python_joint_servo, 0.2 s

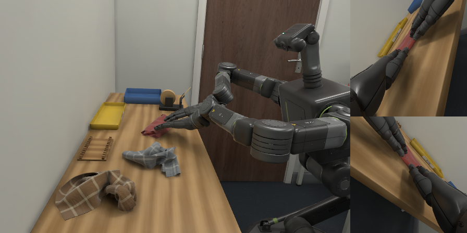R joints 121 53 -107 132 -139 78 -95, 536 -189 777, 22 -11 -97, 98 2 22, 30, tips 55 104 74, 26 143 97, 4 154 101, -18 145 98, -40 123 85. L joints 110 27 -94 103 53 -50 45, 596 -35 777, 23 -8 -97, -69 69 -22, 30, tips 56 -104 74, 27 -143 96, 4 -154 101, -17 -145 97, -40 -123 85. Torso joints 99. Base. Camera 710 983 1231, -9 -94 -32, -100 8 6
right.servo_j([2.113, 0.921, -1.862, 2.302, -2.429, 1.368, -1.658])
right.gripper.move(0.030)
right.move_thumb(0.055, 0.104, 0.074)
right.move_index(0.026, 0.143, 0.097)
right.move_middle(0.004, 0.154, 0.101)
right.move_ring(-0.018, 0.145, 0.098)
right.move_little(-0.040, 0.123, 0.085)
left.servo_j([1.919, 0.469, -1.640, 1.806, 0.933, -0.869, 0.788])
left.gripper.move(0.030)
left.move_thumb(0.056, -0.104, 0.074)
left.move_index(0.027, -0.143, 0.096)
left.move_middle(0.004, -0.154, 0.101)
left.move_ring(-0.017, -0.145, 0.097)
left.move_little(-0.040, -0.123, 0.085)
torso.move(0.099)
base.move(0.000, 0.000, 0.000)

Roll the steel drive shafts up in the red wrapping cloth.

right.servo_j([2.114, 0.920, -1.862, 2.299, -2.420, 1.368, -1.661])
right.gripper.move(0.028)
right.move_index(0.026, 0.142, 0.098)
right.move_middle(0.004, 0.152, 0.102)
left.servo_j([1.921, 0.466, -1.642, 1.802, 0.942, -0.872, 0.783])
left.gripper.move(0.028)
left.move_thumb(0.055, -0.104, 0.074)
left.move_index(0.027, -0.143, 0.097)
left.move_middle(0.005, -0.152, 0.104)
left.move_ring(-0.018, -0.145, 0.097)
